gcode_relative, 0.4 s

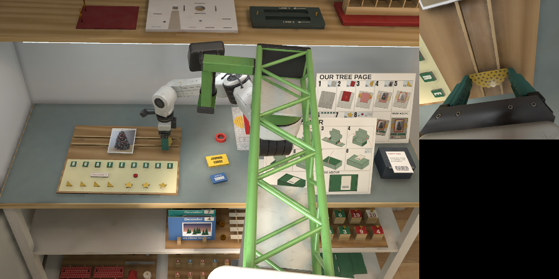R 756 388 824, 0 0 -100, 100 10 0, 82. Base. Camera -672 112 2225, 72 5 -69, 10 -99 3

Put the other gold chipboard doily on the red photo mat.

G91 G1 X11.5 Y-6.0 Z22.1 A0.0 B0.0 C0.0 S78.0
